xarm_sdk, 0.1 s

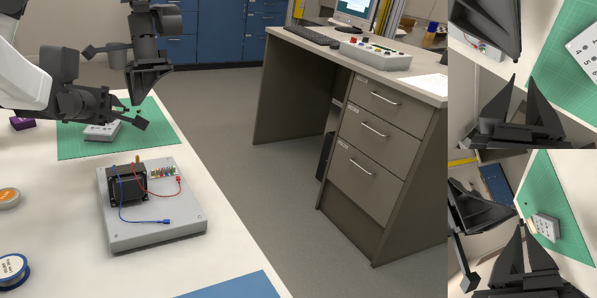R 367 144 124, 52 75 -42, -26 -33 -91, 9. L 406 173 128, 1 -41 -91, -5 91 -41, 25. Camera 223 -579 450, 43 75 -50, 88 -46 8
right.set_servo_cartesian([366.7, 144.5, 124.3, -114.9, 1.2, -35.3])
right.set_gripper_position(97)
left.set_servo_cartesian([405.9, 172.9, 128.3, -156.0, -0.5, -177.1])
left.set_gripper_position(281)

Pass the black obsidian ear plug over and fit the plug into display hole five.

right.set_servo_cartesian([372.3, 167.6, 123.7, -117.5, 13.1, -38.8])
right.set_gripper_position(45)
left.set_servo_cartesian([410.2, 214.3, 113.8, -160.5, 2.4, -181.6])
left.set_gripper_position(280)
